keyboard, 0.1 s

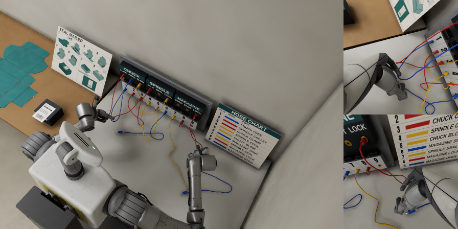R 246 1616 790, -59 74 31, 74 34 58, 11, tips 16 31 122, 18 70 124, 7 47 80, -11 43 71. L -214 1585 979, 84 55 4, 48 -70 -52, 12, tips 16 -31 122, 18 -71 123, 7 -47 80, -11 -44 71. Base. Camera 1715, 7 84 54, 100 -8 0

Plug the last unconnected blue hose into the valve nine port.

R> d9 f2 s9 i3 q5 l2
